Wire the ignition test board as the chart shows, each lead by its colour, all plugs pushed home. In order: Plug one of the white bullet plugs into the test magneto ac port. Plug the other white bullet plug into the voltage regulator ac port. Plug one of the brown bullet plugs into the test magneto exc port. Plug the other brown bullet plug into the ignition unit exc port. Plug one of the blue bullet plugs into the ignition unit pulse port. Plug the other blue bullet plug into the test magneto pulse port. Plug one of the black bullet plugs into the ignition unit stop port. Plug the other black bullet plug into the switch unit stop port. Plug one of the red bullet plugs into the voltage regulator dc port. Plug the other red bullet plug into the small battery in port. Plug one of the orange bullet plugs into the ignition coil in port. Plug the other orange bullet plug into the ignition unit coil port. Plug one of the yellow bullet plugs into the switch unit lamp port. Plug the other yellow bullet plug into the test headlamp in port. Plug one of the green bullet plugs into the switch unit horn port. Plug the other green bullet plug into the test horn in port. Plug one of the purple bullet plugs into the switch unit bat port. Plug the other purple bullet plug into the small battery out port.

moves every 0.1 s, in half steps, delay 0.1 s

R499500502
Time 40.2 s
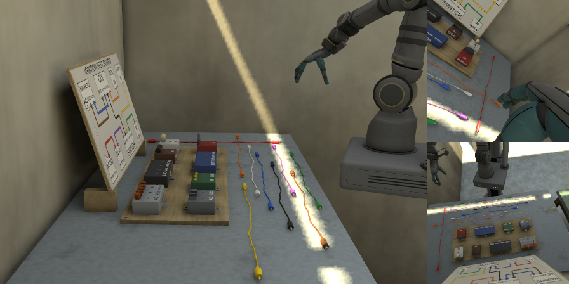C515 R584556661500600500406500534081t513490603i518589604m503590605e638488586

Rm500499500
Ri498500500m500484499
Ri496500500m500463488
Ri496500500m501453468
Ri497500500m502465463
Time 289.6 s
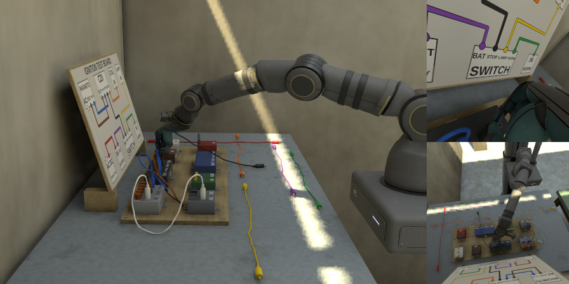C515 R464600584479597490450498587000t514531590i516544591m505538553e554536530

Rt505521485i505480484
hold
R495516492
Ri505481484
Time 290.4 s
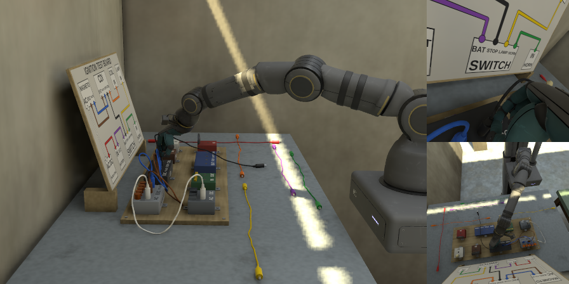C515 R464602584480597489450499587000t514534588i516542589m505537555e554537530

R494496494t501489504i498510503
Rt502489503
R495496497t502492502
R499492502t501499500
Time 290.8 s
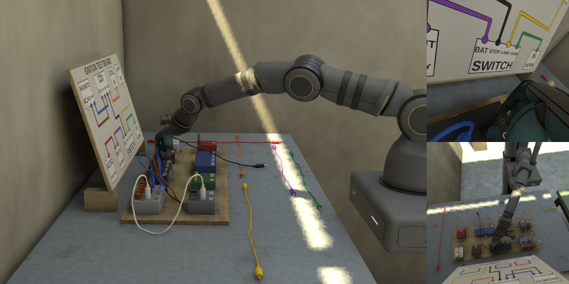C515 R464602583480597489450500587008t514524591i515554592m505536562e554537529

R502488501t500502500
R502484501
hold
hold
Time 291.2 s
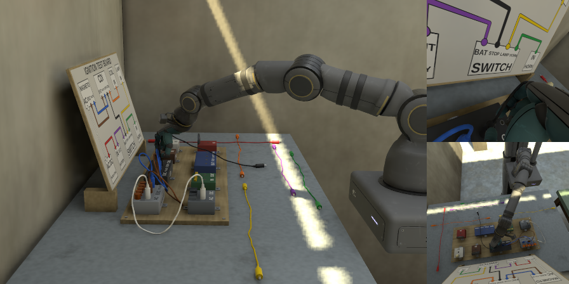C515 R464601583480597489450499587010t515524591i514555592m505536562e554536529

R500496500
hold
hold
hold
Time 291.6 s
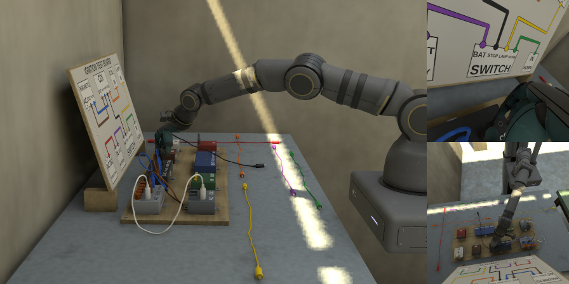C515 R464600583480597489450499587009t515524591i514555592m505536562e554535529

hold
R500502500t500504500i501495500
R498506499
Ri501494500
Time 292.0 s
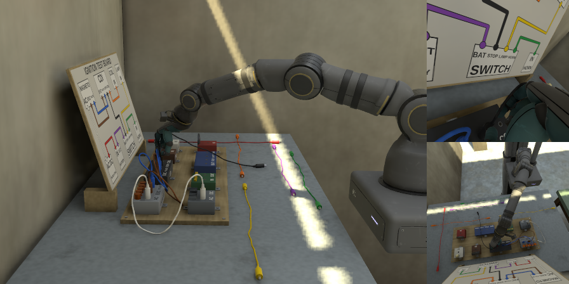C515 R464600583480597489450499587008t515525591i515554592m505536562e554535529

Rt500502500i501494500
Rt500502500i501494500
Ri501494499
Rt499503500i500495499
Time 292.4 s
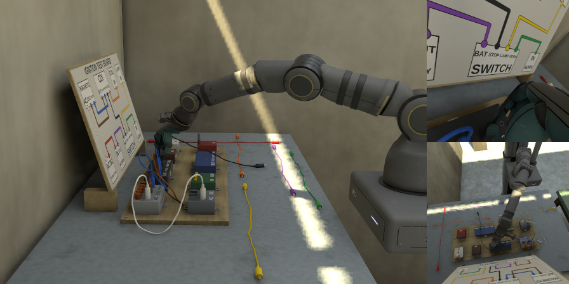C515 R463601583480597489450499587000t515528591i516546592m505536562e554536529

Rt500504498i500495498
R500498500t502514492i503487491m500500498
Rt503522485i505480483m500500497
R502496501t504524482i506478479
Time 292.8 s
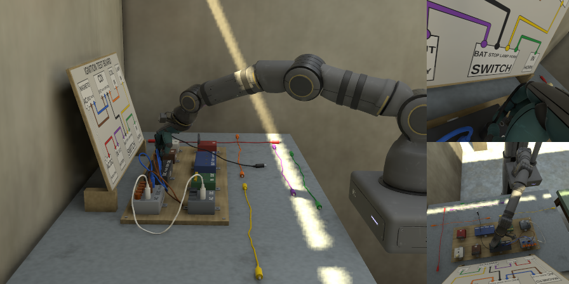C515 R463600583480597489450499587000t514530591i516544592m505536561e554536529

R502494501m500500497
Rt504524482
Rt504525482i506477479m500500497
Rt505525481
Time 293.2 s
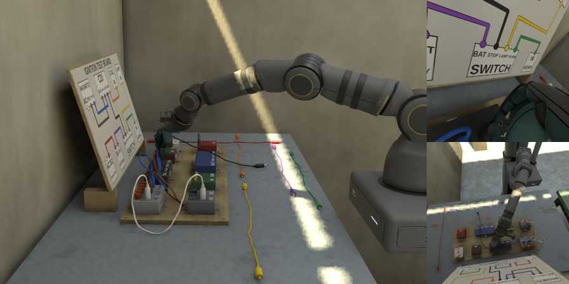C515 R464600584480597489450499587000t514530591i516544593m505536558e554536529

hold
Ri506477477m500500498
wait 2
R499496497m500501498
R499494497
hold
R498492499
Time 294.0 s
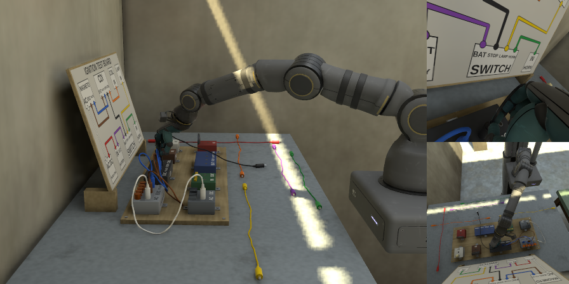C515 R464600584480597489450499587000t514531592i516544593m506537553e554536529

hold
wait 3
R501492498
hold
hold
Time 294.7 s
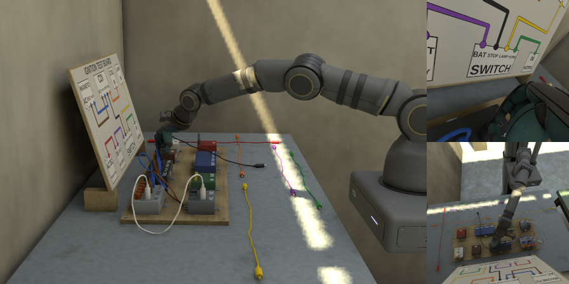C515 R463600584480597489450500587000t514531592i516544593m506537553e554536529

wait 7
R500496500
R500500500
R500504500
R500508500
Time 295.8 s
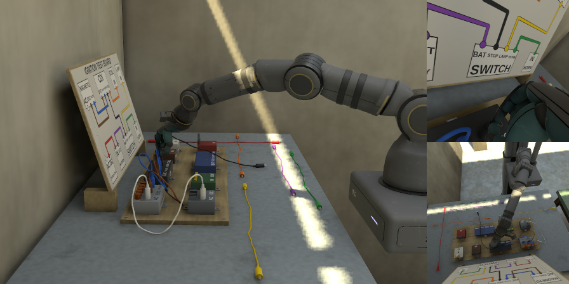C515 R464600584480597489450499587000t514531592i516544593m506537553e554535529

hold
hold
hold
hold
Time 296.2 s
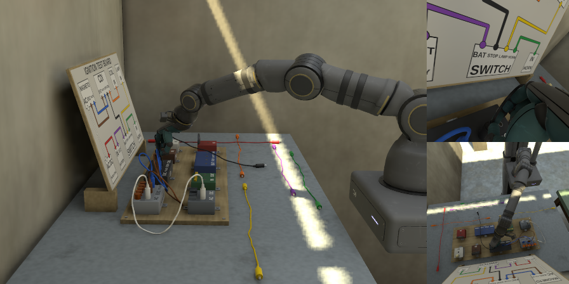C515 R463600584480597489450499587000t514531592i516544593m506537553e554536529

R501506498t505525480i506477478
R501504498t503519487i504484485m500500502
R500502500t501505495i501499495m500499506
R502500501t500493499i499511498m500501506
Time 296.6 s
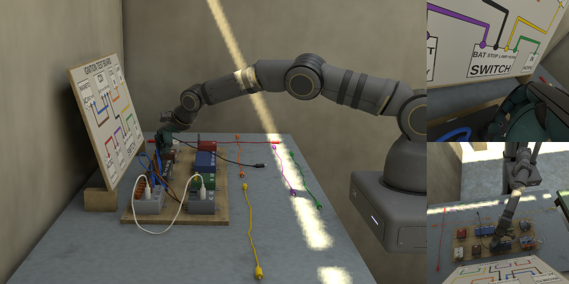C515 R464600584480597489450499587000t514531592i516544593m506537554e554536529

R507494504t500490500i498513499m500500506
R516486508t500489501i498513500m500500505
R527474513t500495500i499505500
R539458517
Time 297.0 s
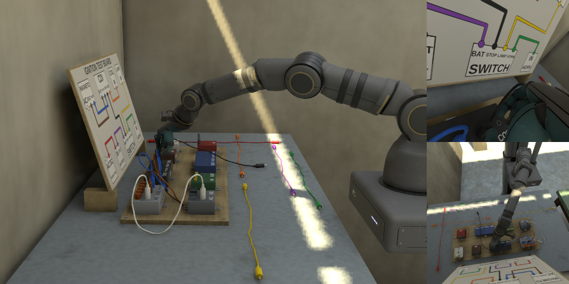C515 R465599584480597489450499587013t514522591i514557591m506537562e555535529

R552434523500504488500i500499501
R564416529503506476500
R581416537505510463500
R598432543506510457500
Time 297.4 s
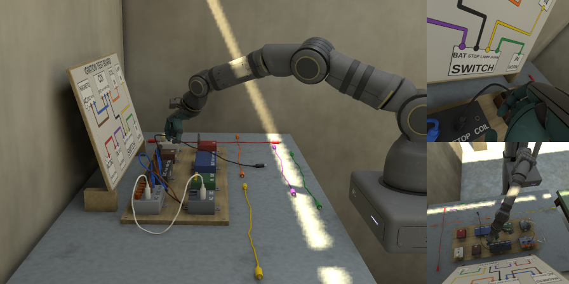C515 R472590588486599490452502587013t514522590i514557592m506537563e558526529

R613454550508512450500
R620472553509512449500
R625484553510512447500
R625492553512512448500
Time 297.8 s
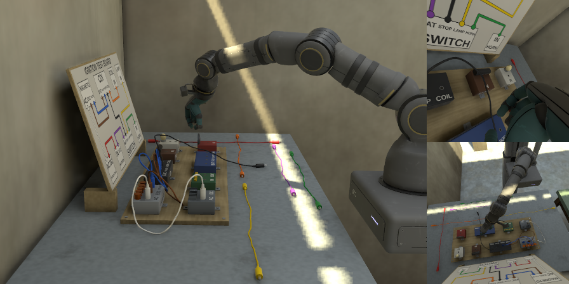C515 R490583595510599495458509590013t514522590i514557592m506537563e560521529

R627498554513512449500e508488503
R627504554515512450500
R625512553518512450500
R623520552519510451500
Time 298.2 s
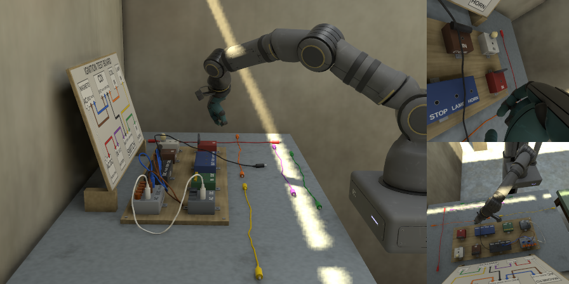C515 R509583604535594500467513593013t514522590i514557592m506537563e562519529

R618536549521508452500
R611556545523506453500
R592582537526504452500
R572604529527502453500
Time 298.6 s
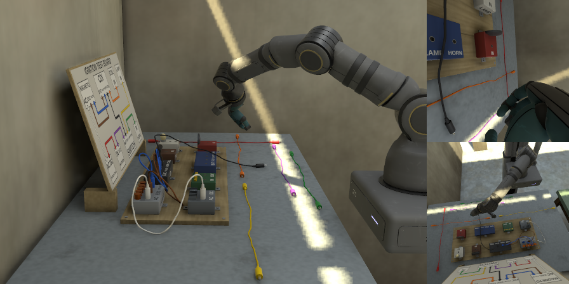C515 R528588611557582507474510596013t514522590i514557592m506537563e560521528

R551618521526500459500
R536616514522500469500
R523594508516500482500
R513568506
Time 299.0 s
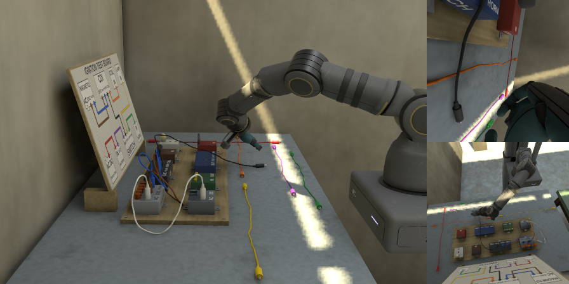C515 R537604615573567517476502597013t514522590i514557592m506537563e554533526

R506540502
R502520501501500498500
hold
hold
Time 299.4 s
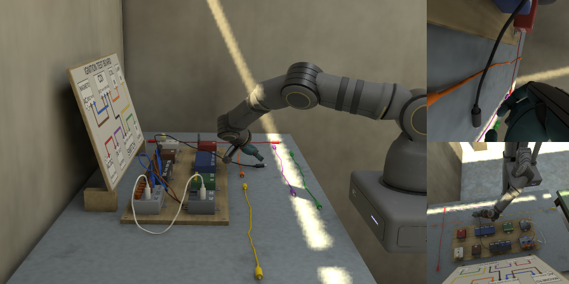C515 R538611616574564519476500597013t514522590i514557592m506537563e552541526

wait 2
R502508501500498500500
R503518502500496500500
R505526503
R505528503500496500500
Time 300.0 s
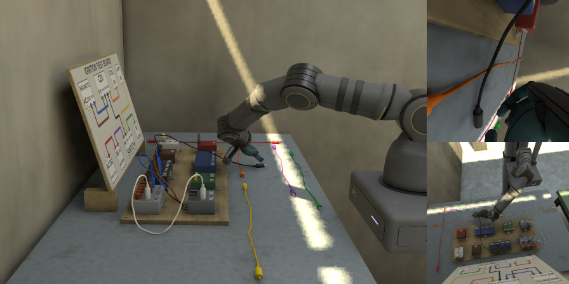C515 R538612616574564519475500597013t514522590i514557592m506537563e552541527

R503526502500496500500
R502522501
R500518500
hold
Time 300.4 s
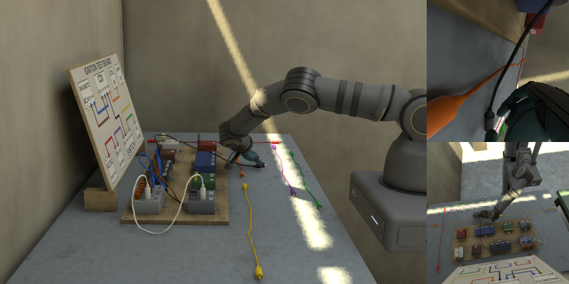C515 R539616616574564520473500596013t514522590i514557592m506537563e552544527

R500508500
hold
hold
hold
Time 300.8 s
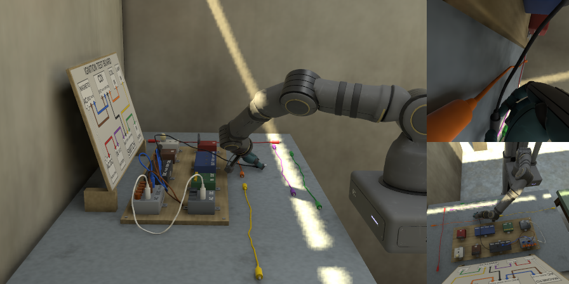C515 R539618616574564521473500596013t514522590i514557592m506537563e552545527

hold
Rt501505500i501495500
R500500500
Rt500504500i500495500
Rt500502500i500495500
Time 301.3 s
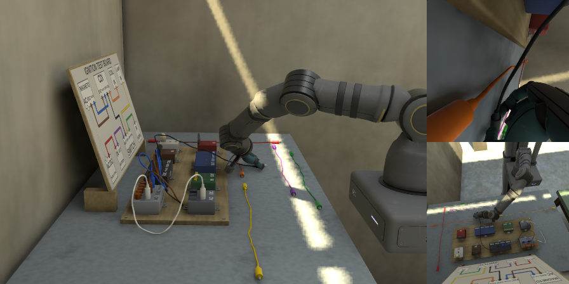C515 R539618616574564521473500596007t515525590i515553592m506537563e552545527

R497500501i501495500
Rt500502500i501495500
Rt500500499i501497498
R500500500t500507496i501493495m500500498
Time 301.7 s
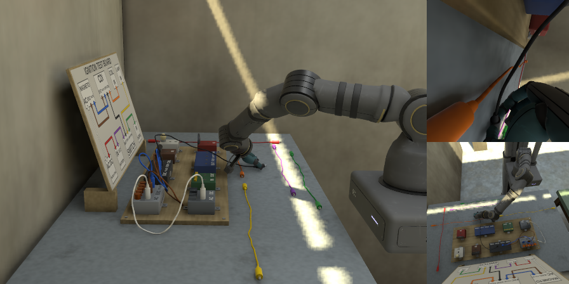C515 R538618616574564521473500596004t515526591i516549593m506537563e552545527

Rt501513493i502488492m500500497
Rt502514493i503488492
Rt502515492i503486491m500500497
hold
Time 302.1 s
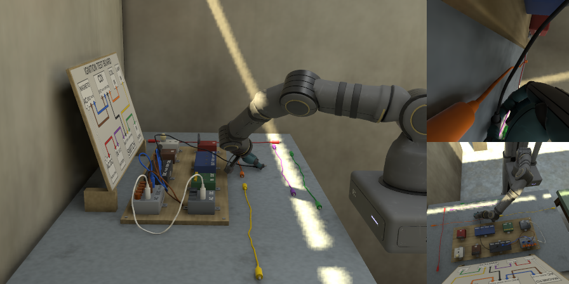C515 R538618616574564521473500596003t515527590i515548592m506537560e552545527

Rm500500497
Ri503485491
hold
Rm500500497
hold
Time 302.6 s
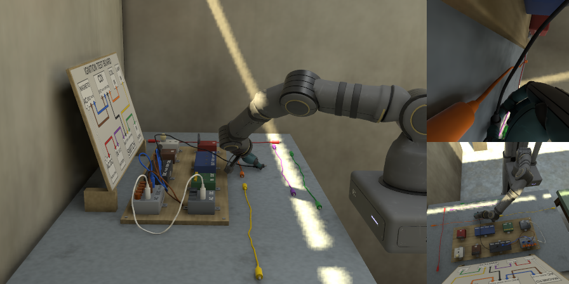C515 R538618616574564521473500596003t515527590i516548592m506537557e552545527

hold
R500498500t502515492m500501498
R500496500
R500492500
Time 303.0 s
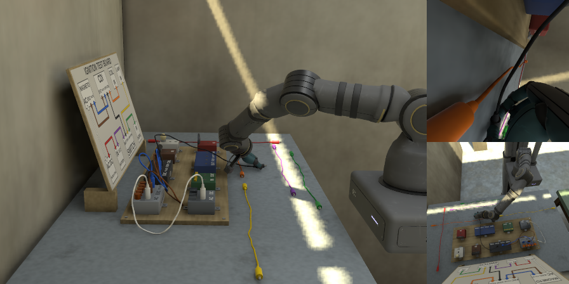C515 R538618616574564521473500596003t515527590i516548592m506538553e552545527

R500488500
R500482500
R500478500
R500476500
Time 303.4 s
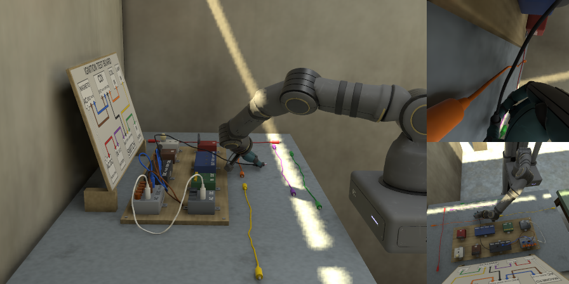C515 R538616616574564521473500596003t515527590i516548592m506538553e552544527

R500474500
hold
hold
hold
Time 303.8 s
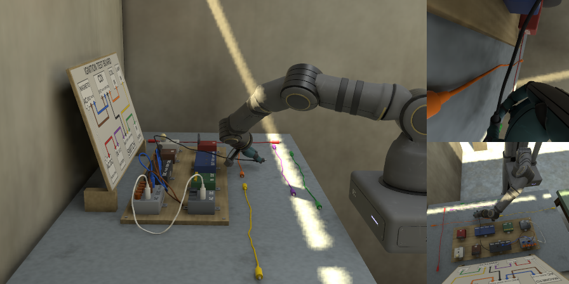C515 R538613616574564521473500596003t515527590i516548592m506538553e552541526

hold
hold
R497468498501500506500
R493440496503498514500
R490420494509498527500
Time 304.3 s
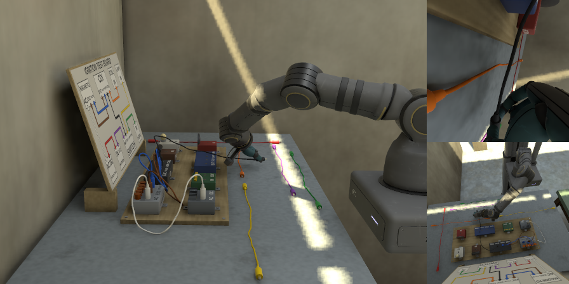C515 R538612616574564521473500596003t515527590i516548592m506538553e552541526

R492420490511498538500
R492426490512498548500
R492430490512498552500
R489434491508498555500
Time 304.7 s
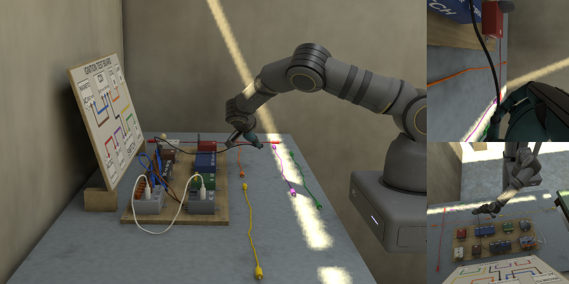C515 R536600615559576526473489596003t515527590i516548592m506538553e554530520

R488436490507500556500
R484438488505500555500
R481440485502500556500
R476446482501500555500
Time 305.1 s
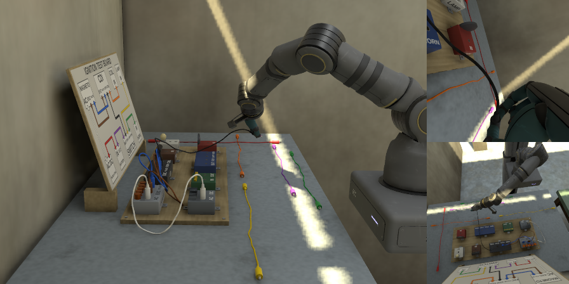C515 R534592614538588529476479595003t515527590i516548592m506538553e558519514

R470452481496500554500
R463460479493500555500
R457470478491500556500
R454482476491502556500
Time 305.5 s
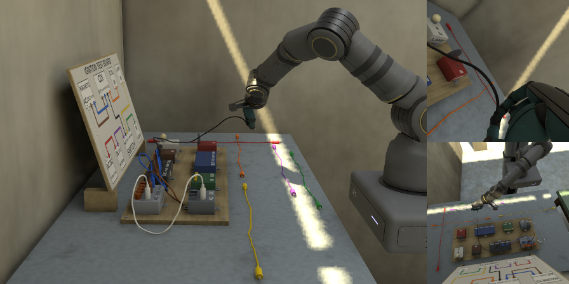C515 R528583610508596527484474595003t515527590i516548592m506538553e564511511

R451492473488502556500
R451500473485502554500
R451508473483502553500
R452516474481502552500
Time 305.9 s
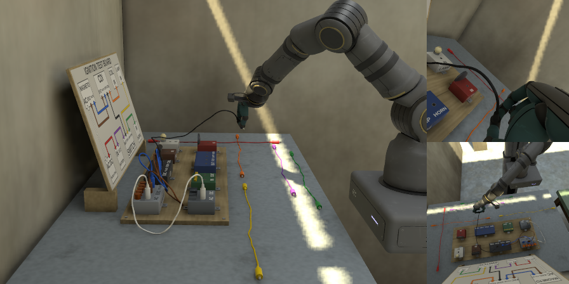C515 R520582606480596521492477597003t515527590i516548592m506538553e567507511

R456526477478502553500
R462536481477502552500
R467546484475502550500
R471558489476502546500
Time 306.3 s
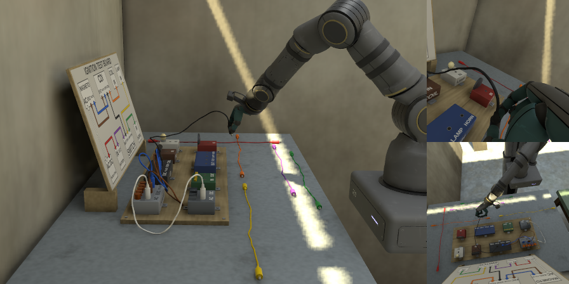C515 R512586602455589511498486599003t515527590i516548592m506538553e570505515

R470568491477500540500t503515493i503485490
R474562496483500527500
R479550496
R487530499
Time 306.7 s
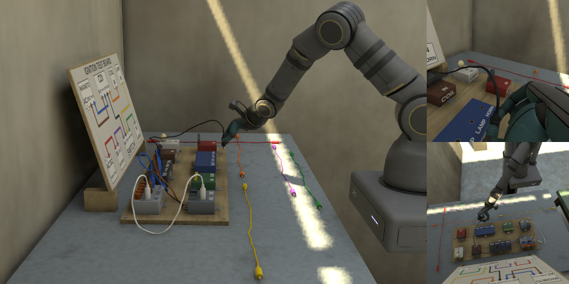C515 R508595601438579502501498600003t516527591i515548592m506538553e570507525

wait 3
R500500500
hold
R496500500
R479502496
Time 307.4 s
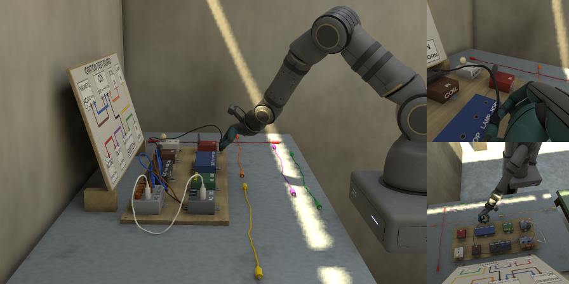C515 R506598601437578501500499600003t517527591i515548592m506538553e569509527

R457504494
R442508491
R437514491
R452516493501500498500
